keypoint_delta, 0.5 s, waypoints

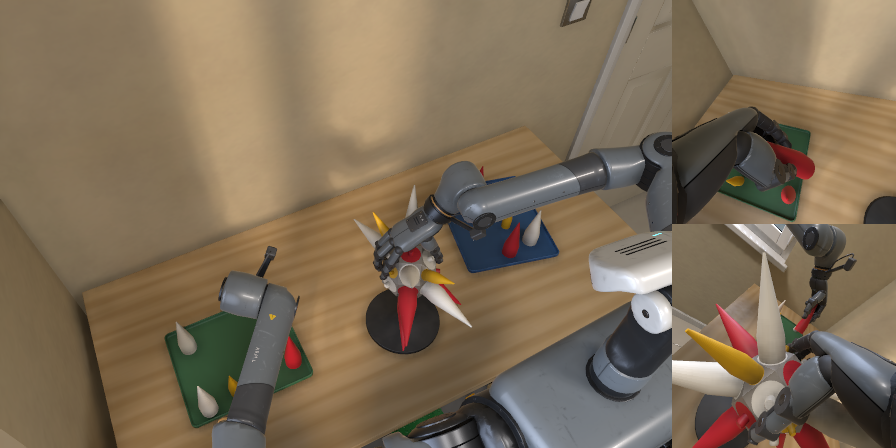R 123 1004 693, 0 100 0, -96 0 -28, 96, tips 26 -18 120, 29 106 123, 6 105 124, -17 97 122. L -175 1037 632, 48 85 23, 82 -34 -46, 19, tips 17 -29 123, 25 -66 124, 6 -64 125, -13 -42 57. Base. Camera 1253, -2 78 62, 100 3 0

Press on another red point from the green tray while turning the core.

R503503498465499554539501451t480521502i501477505m502483501r502497500 L550571447566405529603417507t503474491i499514496m500515494r500501501 B500500500
